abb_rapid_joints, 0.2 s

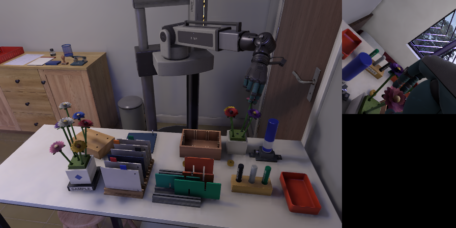R joints -26 95 86 -46 -75 56, 677 154 219, 9 -26 -96, 86 -47 21, 34, tips 15 22 121, 24 71 123, 6 70 122, -8 28 64, -16 31 56. Torso joints 640. Base. Camera 1370 -302 653, -83 16 -53, 21 98 -4
MoveAbsJ [-25.8,95.2,86.1,-46.2,-75.4,56.0], vmax, fine, tool0;
g_MoveTo 34.2;
Set_thumb [15.2,21.5,121.5];
Set_index [23.5,71.0,122.5];
Set_middle [6.3,70.5,122.0];
Set_ring [-7.6,28.5,64.4];
Set_little [-16.4,30.5,56.0];
Set_torso [639.5];
Set_base [0.0,0.0,0.0];

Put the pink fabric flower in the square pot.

MoveAbsJ [-25.6,94.4,84.7,-46.3,-74.6,56.4], vmax, fine, tool0;
g_MoveTo 19.1;
Set_thumb [16.4,36.5,117.4];
Set_index [23.3,63.7,121.1];
Set_middle [5.9,63.0,119.6];
Set_ring [-7.9,28.7,63.9];
Set_little [-16.1,30.7,57.3];
Set_base [0.2,0.0,0.0];
